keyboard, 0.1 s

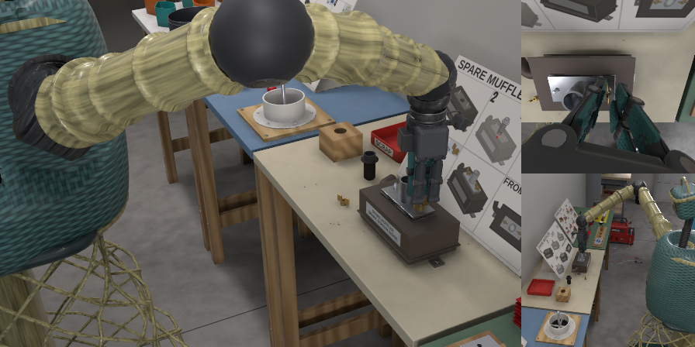R 256 681 1062, 0 100 0, 9 0 -100, 17. Base. Camera 812, -4 50 86, 100 7 0

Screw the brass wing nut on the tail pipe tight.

> f5 q2
